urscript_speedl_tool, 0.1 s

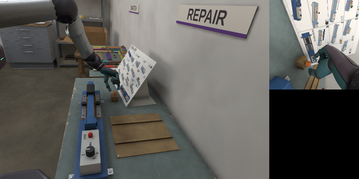R -85 435 848, 29 78 -55, 88 1 48, 21, tips 15 21 124, 15 71 126, 6 43 74, -10 40 66, -21 39 59. Base. Camera 511, 4 45 89, 100 -8 0

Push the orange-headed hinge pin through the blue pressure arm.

speedl(in_tool([0.015, 0.000, 0.037, -0.04, 0.03, 0.03]), a=5)
rq_move(200)
set_thumb([0.000, 0.000, 0.000])
set_index([0.000, 0.000, 0.000])
set_middle([0.000, 0.000, 0.000])
set_ring([0.000, 0.000, 0.000])
set_little([0.000, 0.000, 0.000])
set_base([0.000, 0.000, 0.00])
